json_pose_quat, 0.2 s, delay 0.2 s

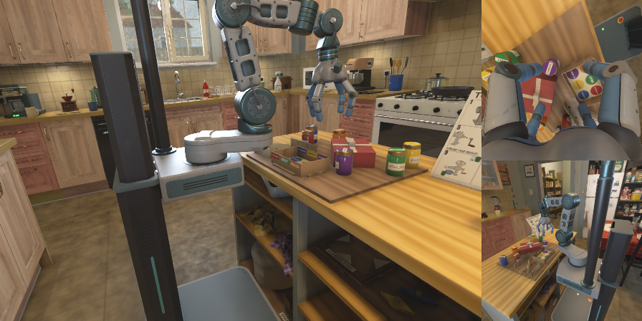R 454 -132 227, 6 -5 -100, -32 94 -7, 103, tips 0 -59 157, 63 0 158, 0 63 158, -63 0 158. Base. Camera -132 -802 365, 34 88 -32, 92 -38 -6
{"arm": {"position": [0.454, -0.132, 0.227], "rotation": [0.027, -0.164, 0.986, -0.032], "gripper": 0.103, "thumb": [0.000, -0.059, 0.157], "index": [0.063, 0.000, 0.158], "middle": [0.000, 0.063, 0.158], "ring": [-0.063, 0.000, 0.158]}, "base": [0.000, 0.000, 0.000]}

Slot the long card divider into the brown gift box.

{"arm": {"position": [0.490, -0.051, 0.175], "rotation": [0.028, -0.250, 0.967, -0.032], "gripper": 0.066, "thumb": [0.000, -0.039, 0.157], "index": [0.044, 0.000, 0.158], "middle": [0.000, 0.043, 0.158], "ring": [-0.044, 0.000, 0.158]}}
